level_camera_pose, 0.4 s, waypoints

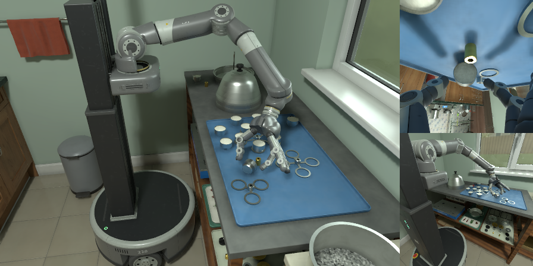R 181 671 862, -40 74 -54, 81 0 -59, 73, tips 0 -49 176, 30 125 157, 0 47 178, -30 125 157. Base. Camera 1508, -1 54 84, 100 2 0
R545668465460574446581500441073t500500500i500500500m500500500r500500500 B500500500

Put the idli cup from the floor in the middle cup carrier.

R545668465460575446581500441070t500504500m500496500r500499501
